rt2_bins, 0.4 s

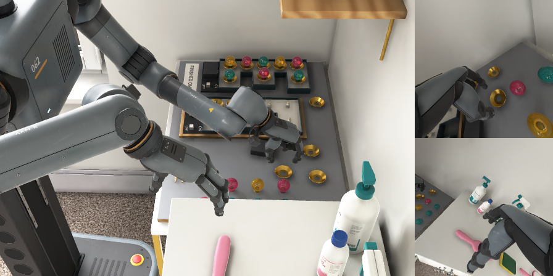R 450 -241 1162, -1 -1 -100, 100 1 -1, 96, tips 17 -13 122, 29 106 123, 6 107 125, -18 107 121. L 622 149 842, 0 0 -100, -96 -28 0, 29, tips 17 -15 124, 26 -78 125, 6 -44 75, -13 -40 66. Camera 586 -766 1850, -13 68 -72, 99 15 -3

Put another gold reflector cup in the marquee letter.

0 128 128 128 128 128 128 0 128 128 128 128 128 128 128 128 128 128 128 128 128 128 127 128 128 128 176 128 128 128 128 128 128 128 128 128 128 128 128
